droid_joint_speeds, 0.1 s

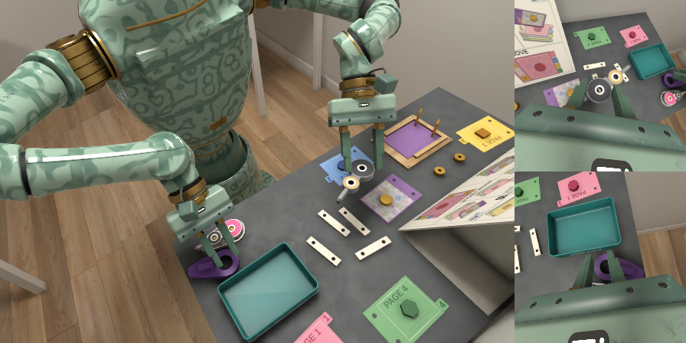R joints 122 50 -125 129 -157 79 76, 534 -229 59, 60 -6 -80, -9 -100 1, 26. L joints 87 36 -69 108 -143 78 10, 607 59 138, 52 -44 -73, -63 -78 2, 44. Torso joints 216. Camera 806 -282 596, -55 32 -77, 63 77 -13

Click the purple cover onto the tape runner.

[0.04, 0.77, -0.03, -0.04, 0.50, -1.30, -1.30, 0.77, 0.03, -0.01, 0.02, -0.01, 0.02, 0.03, -0.02, 0.69, -0.015]
